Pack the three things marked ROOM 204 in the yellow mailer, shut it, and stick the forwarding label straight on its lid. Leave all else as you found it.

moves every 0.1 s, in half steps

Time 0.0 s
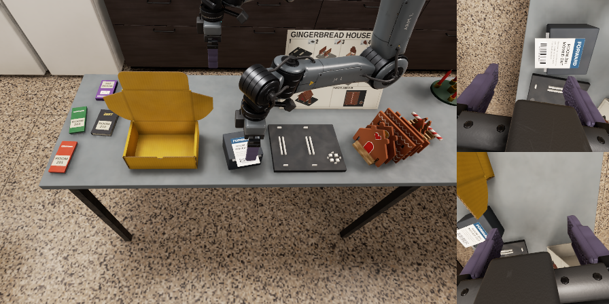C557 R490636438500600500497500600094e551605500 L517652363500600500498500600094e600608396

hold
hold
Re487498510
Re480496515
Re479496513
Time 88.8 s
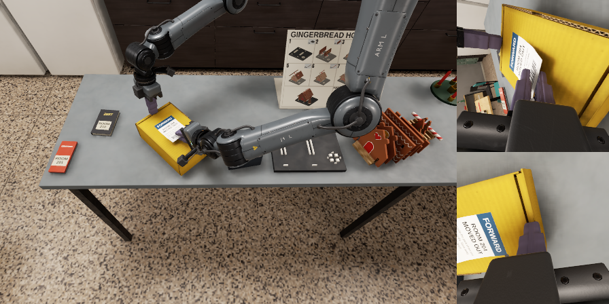C557 R435682418500599485432511572000e503608482 L462680392442557557541582460010e568604352

L531494470
L534494467
L527494473
L515496485
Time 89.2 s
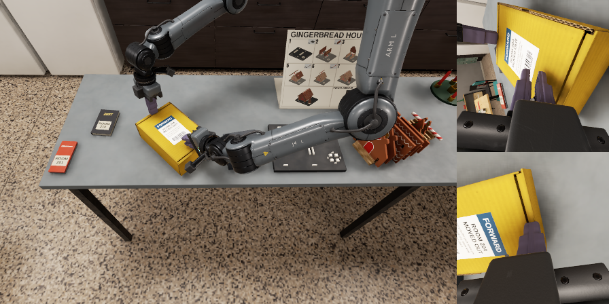C557 R435682418500599485432511572000e503608482 L468679386442558557541582460010e574601348

hold
L500500500
L500500500
L497498501
L485486513e496506509
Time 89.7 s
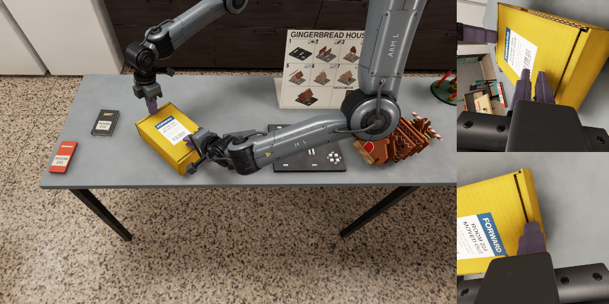C557 R435682418500599485432511572000e503608482 L469678384442558557541582460010e575601348

L473474527
L453480547
L439490561
L430498570
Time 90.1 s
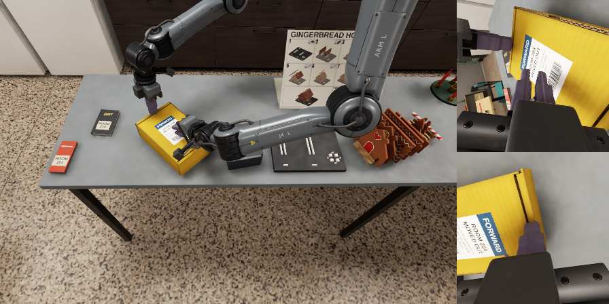C557 R435682418500599485432511572000e503608482 L458674396442557558541582460010e568604353

L431502568
L438510562
L448518554
L469526532
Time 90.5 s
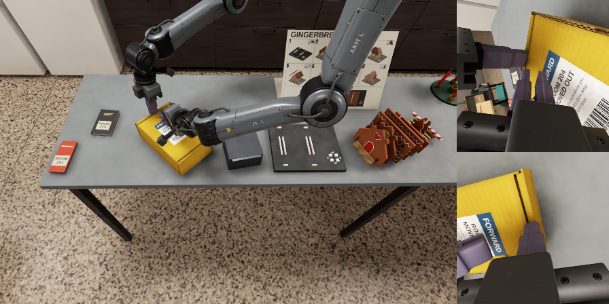C557 R435682418500599485432511572000e503608482 L445677409442557558541582460010e554606361

L489530510
L513522486
L531508470
L547508453e544500478
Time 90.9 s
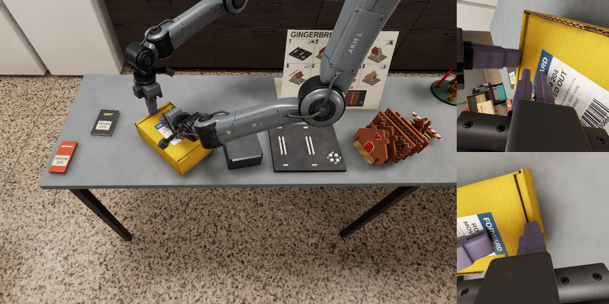C557 R435682418500599485432511572000e503608482 L447680406441556558540583460009e554606361

L554508447e550498476
L556508446
L556508446
L549508452
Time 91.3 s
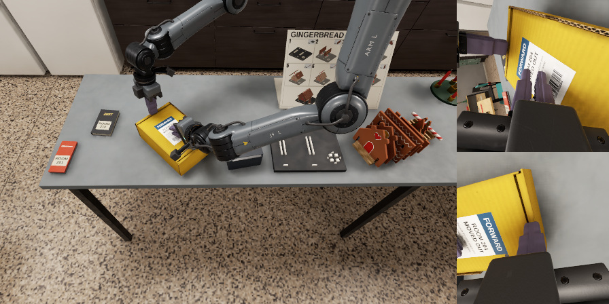C557 R435682418500599485432511572000e503608482 L456680397441556558540583460009e563605356

L541508461
L528508475
hold
hold
hold
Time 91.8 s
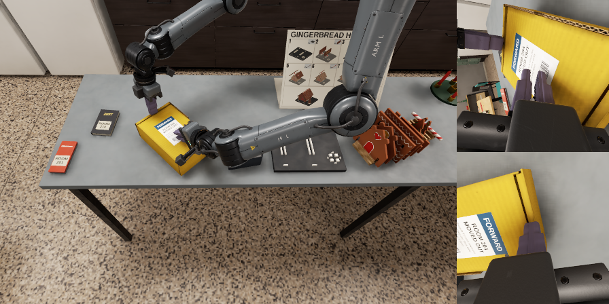C557 R435682418500599485432511572000e503608482 L460680393441556558540583460009e567604353

R502484501501500503540 L514482489499500497535
R502454501501500503540 L518456484
R502424496499500502540 L515428485
R498410499500500500540 L512416488
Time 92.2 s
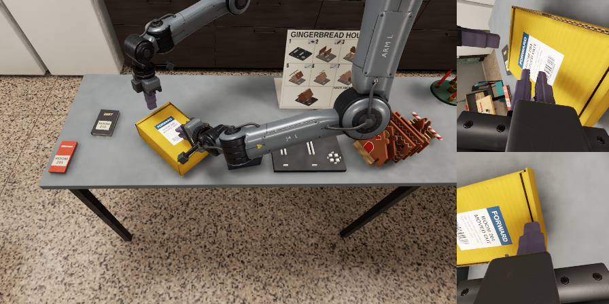C557 R435676418499599485432510572000e505609483 L463674390441557558541582460010e573602349

R500422500500500500540 L510428491e529488482
R500444500500500500538 L507450494
R499472502 L503476499
L498492499500500500500
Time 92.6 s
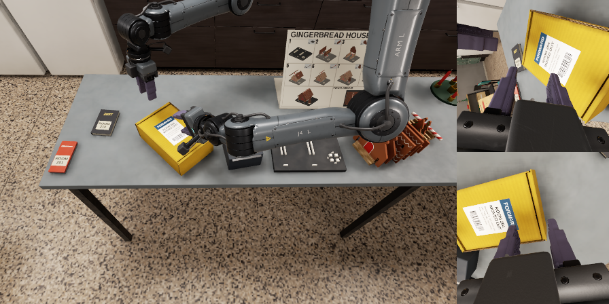C557 R435660418499599485432510573044e507609482 L465660389442557557541582460044e577600346

R500500500
hold
hold
hold
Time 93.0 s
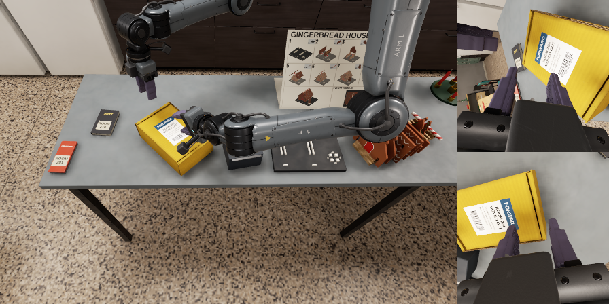C557 R435660418499599485432510573044e507609481 L465660389442557557541582460044e577600346

hold
hold
hold
hold
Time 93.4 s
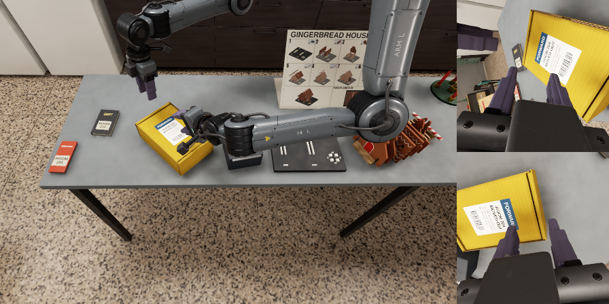C557 R435660418499599485432510573044e507609481 L465660389442557557541582460044e577600346

done
